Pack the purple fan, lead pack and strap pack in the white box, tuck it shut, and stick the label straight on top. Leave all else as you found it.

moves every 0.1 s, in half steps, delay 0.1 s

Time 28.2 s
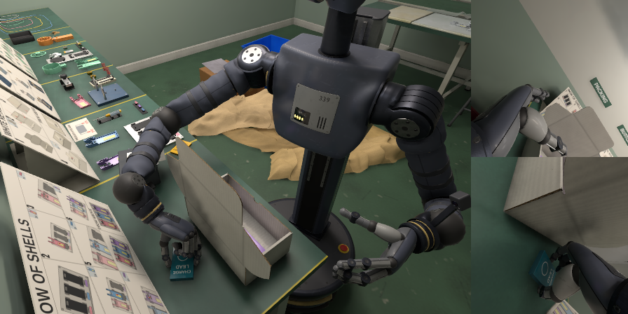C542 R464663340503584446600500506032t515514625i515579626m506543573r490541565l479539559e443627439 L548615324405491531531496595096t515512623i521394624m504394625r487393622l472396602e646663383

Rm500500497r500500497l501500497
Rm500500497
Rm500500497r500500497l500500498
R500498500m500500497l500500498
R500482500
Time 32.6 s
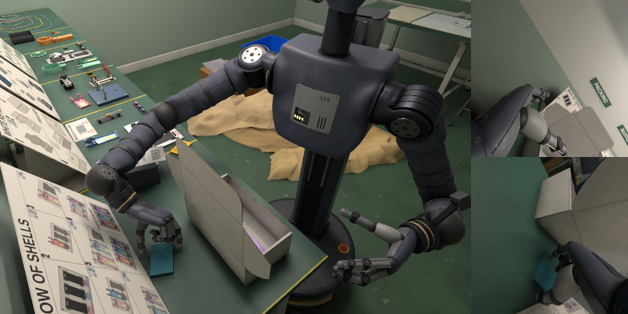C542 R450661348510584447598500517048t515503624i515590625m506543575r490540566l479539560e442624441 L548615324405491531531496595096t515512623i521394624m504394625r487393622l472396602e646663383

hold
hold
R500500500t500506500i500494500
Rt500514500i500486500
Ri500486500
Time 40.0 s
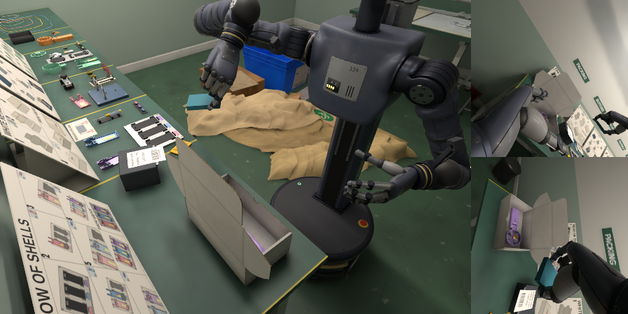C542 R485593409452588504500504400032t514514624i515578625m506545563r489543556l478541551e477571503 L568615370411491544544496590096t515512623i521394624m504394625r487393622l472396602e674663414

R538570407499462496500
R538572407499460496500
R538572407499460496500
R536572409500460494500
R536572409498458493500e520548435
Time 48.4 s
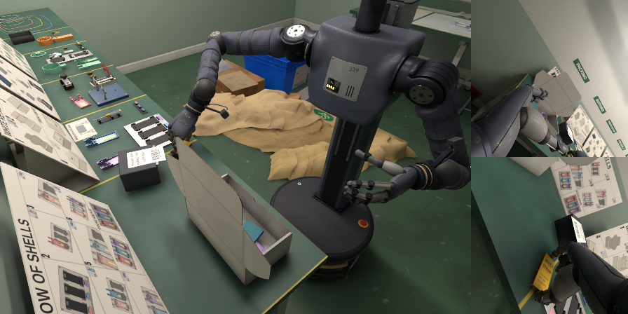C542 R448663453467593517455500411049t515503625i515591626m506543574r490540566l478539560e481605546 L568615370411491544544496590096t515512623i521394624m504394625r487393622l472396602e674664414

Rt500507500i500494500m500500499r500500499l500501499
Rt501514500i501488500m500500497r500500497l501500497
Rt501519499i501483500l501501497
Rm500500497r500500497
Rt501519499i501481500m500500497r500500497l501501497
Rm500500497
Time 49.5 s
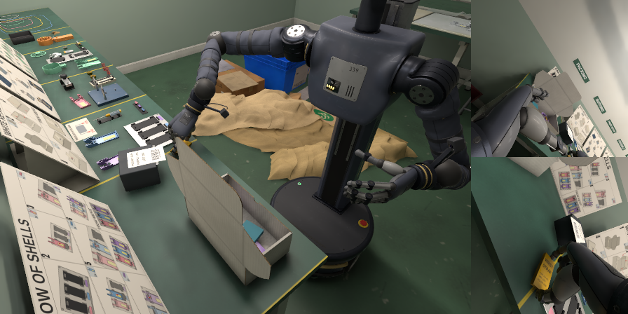C542 R448661453467593517455500411045t515506624i515589626m506543566r490541559l479540553e481605546 L568615370411491544544496590096t515512623i521394624m504394625r487393622l472396602e674664414

R500434500
R510426489500496500500i501481499m500501498r500501499l500501499
R525426470500488500500
R541432448502480501500e483482464
R556440430502474501500m500501499r500501499l500501499
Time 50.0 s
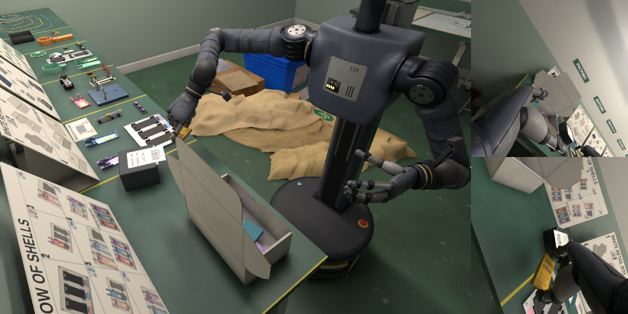C542 R450645450466593515459500409046t515506624i515589625m506544563r490542557l478541552e480601545 L568615370411491544544496590096t515512623i521394624m504394625r487393622l472396602e674664414

R565444421500470500500
R568448420500468500500
R566450417500468500500
R566456413501468498500
R563464408499466497500e489486416
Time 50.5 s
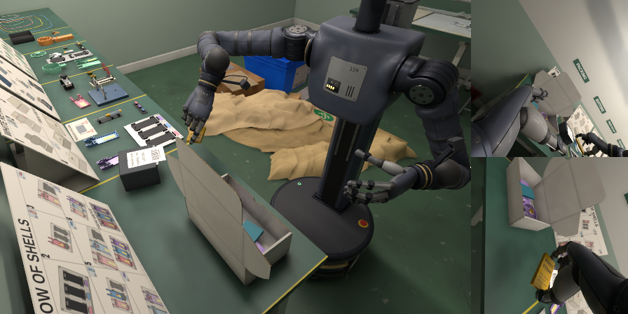C542 R469629426463593505489501401046t515506624i515589625m506545562r490543556l478542551e475598528 L568615370411491544544496590096t515512623i521394624m504394625r487393622l472396602e674664414

R562474405498466499500e494486411
R559482402500468500500
R556494399500468500500
R553504395498468499500
R550514397498468499500
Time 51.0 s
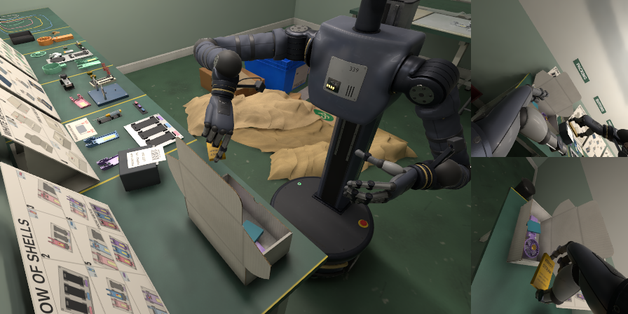C542 R486624399464593493520501402046t515506624i515589625m506545562r490543556l478542551e474596502 L568615370411491544544496590096t515512623i521394624m504394625r487393622l472396602e674663414

R544522397498468499500
R542528396498470499500e532508407
R540532395497470501500
R538532395497470501500
R534530408500474500500
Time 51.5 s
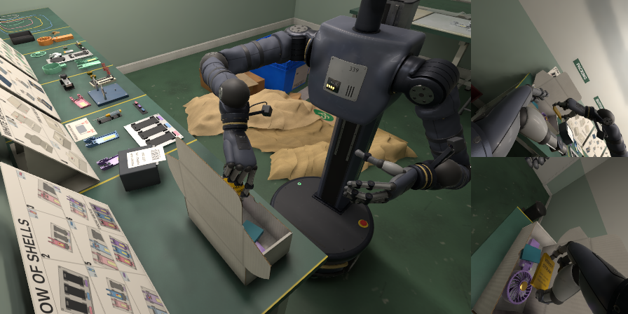C542 R498630369467593483548501412046t515506624i515589625m506545562r490543556l478542551e482599476 L568615370411491544544496590096t515512623i521394624m504394625r487393622l472396602e674663414

R527524427498480499500
R518516449497486501500
R511510468497490501500
R506506481498494499500
hold
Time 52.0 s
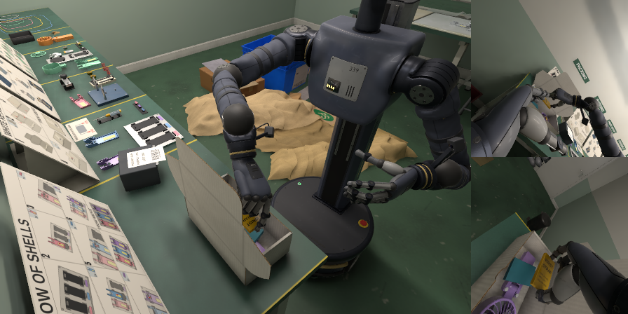C542 R504635353470593478561500421046t515506624i515589625m506545562r490543556l478542551e493601459 L568615370411491544544496590096t515512623i521394624m504394625r487393622l472396602e674663414

hold
hold
hold
hold
R498524499499500502500
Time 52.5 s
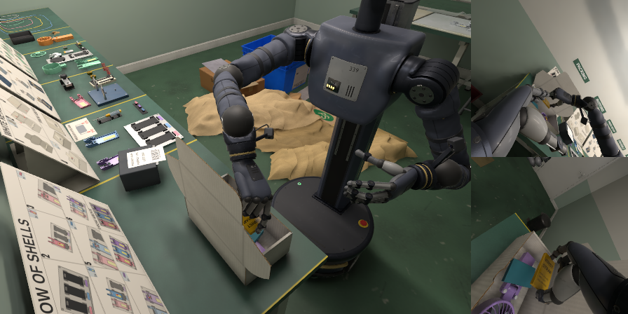C542 R504636352471593477561500421046t515506624i515589625m506545562r490543556l478542551e493602458 L568615370411491544544496590096t515512623i521394624m504394625r487393622l472396602e674663414

R497546501
R497556501
R498554499e501520503
R500546500e502516501
R500532500
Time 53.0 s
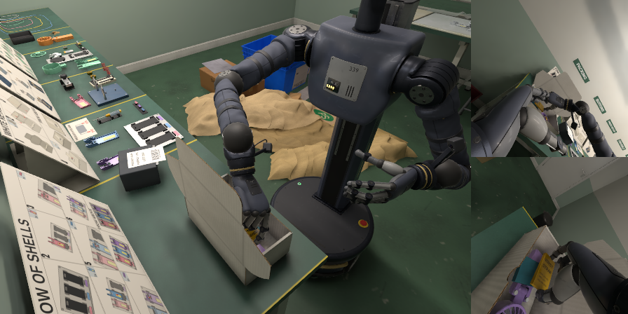C542 R504648352470593477561500421046t515506624i515589625m506545562r490543556l478542551e494607459 L568615370411491544544496590096t515512623i521394624m504394625r487393622l472396602e674663414

R500524500t499519499
R502518501t499514500i501486500
Rt500505500i500495500
R500502500t501499500i500501500
Rt501498500i500502500
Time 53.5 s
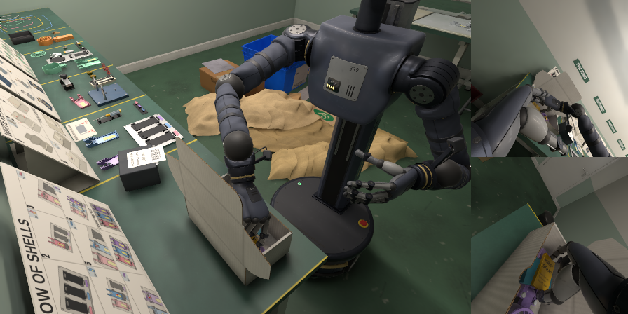C542 R504653352470593477561500421047t514505624i515590625m506545562r490543556l478542551e494610459 L568616370411491544544496590096t515512623i521394624m504394625r487393622l472396602e674663414

Rt501497500i500503500
Rt500496500i500504500
Rt500492500i500507500m500499505r500500503l500498504
Rt500494500i500505500m500498507r500499504l500499503
Ri500502500m500499508r500498507l501498506
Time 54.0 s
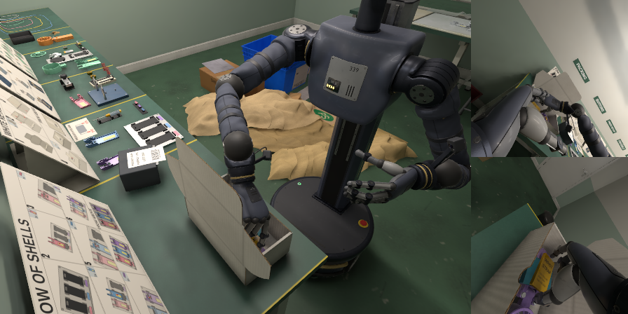C542 R504653352470593477561500421058t515497624i515597625m506544565r490542557l478541553e494610459 L568615370411491544544496590096t515512623i521394624m504394625r487393622l472396602e674663414

Rm500500506r500499504
Rm500500505r500500504l500500503
Rr500500502l500500502
Rm500500502r500500502l500500502
Rr500500502
Rr500500502
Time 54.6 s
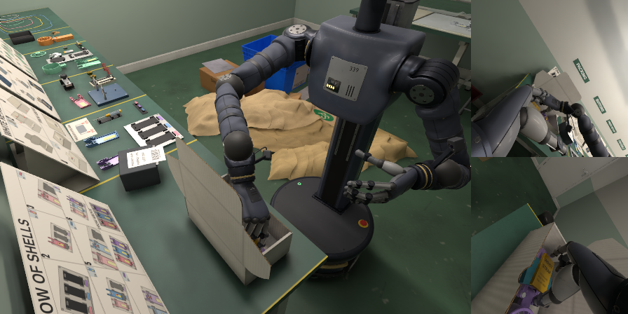C542 R504653352470593477561500421060t515496624i515598625m506544574r490541565l478539559e494610459 L568615370411491544544496590096t515512623i521394624m504394625r487393622l472396602e674663414

R499496502r500499501
R499478502
R499454502
R501430503
R504410506497502497500t500505500i500496500
R511400517487506487500t500512500i500488500
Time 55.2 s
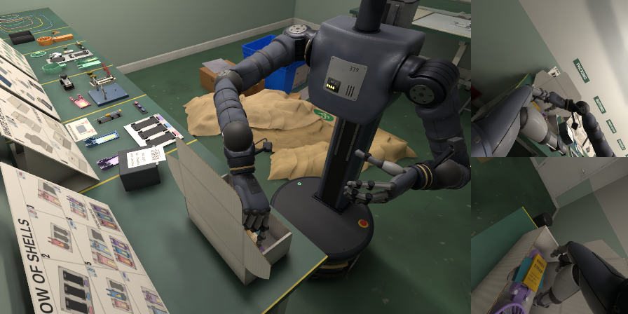C542 R504644353470593477561500421060t515496624i515598625m506544574r490540566l478539559e493606459 L568615370411491544544496590096t515512623i521394624m504394625r487393622l472396602e674663414

R517396531474508476500t499512500i500488500e458486555
R519396544467510467500t499512500i500489500e452502572
R523398550462512464500t500511500i500488500e458516574
R527400550460512463500t500511500i500488500e465522571
R528402548460512461500t500510500i500494500
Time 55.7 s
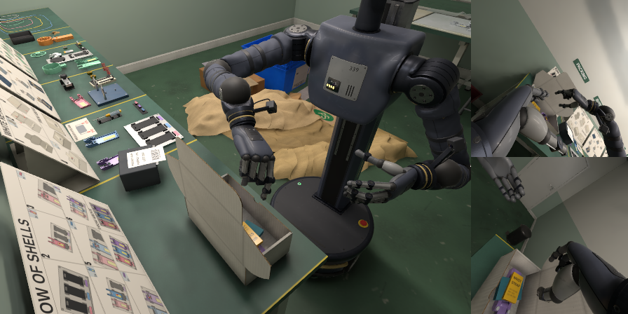C542 R509615361488589456551467420036t515512625i515582626m506544574r490540566l478539559e483604474 L568615370411491544544496589096t515512623i521394624m504394625r487393622l472396602e674663414

R528406548461516459500t500502500i500495500
R529414546464522458500t500502500
R530428542468526457500t501500500
R529442538473530457500t501507499i501492499m500500499r500500499
R527458532479536457500t500502500i500497500m500500501r499500500
